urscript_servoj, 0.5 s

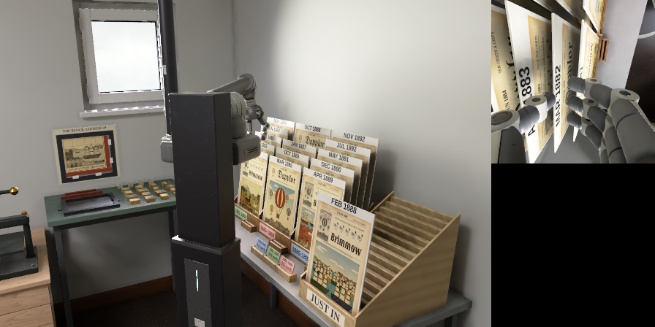R joints -75 99 -105 106 53 121 141, 586 188 445, 14 -8 -99, -84 51 -16, 17, tips 0 -39 176, 30 1 172, 0 1 172, -30 1 173. Torso joints 989. Base. Camera -1248 -909 820, 82 52 -23, 53 -85 -3
servoj([-1.3023, 1.7215, -1.8379, 1.8437, 0.9253, 2.1037, 2.4571])
rq_move(227)
set_thumb([0.000, -0.039, 0.176])
set_index([0.030, 0.001, 0.172])
set_middle([0.000, 0.001, 0.172])
set_ring([-0.030, 0.001, 0.173])
set_torso([0.989])
set_base([0.000, 0.000, 0.0000])

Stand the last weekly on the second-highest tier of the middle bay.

servoj([-1.3208, 1.6167, -1.8060, 2.1503, 0.8332, 2.0422, 2.1727])
rq_move(226)
set_index([0.030, 0.002, 0.172])
set_middle([0.000, 0.002, 0.172])
set_ring([-0.030, 0.002, 0.172])
set_torso([0.991])
set_base([0.000, 0.000, 0.0001])
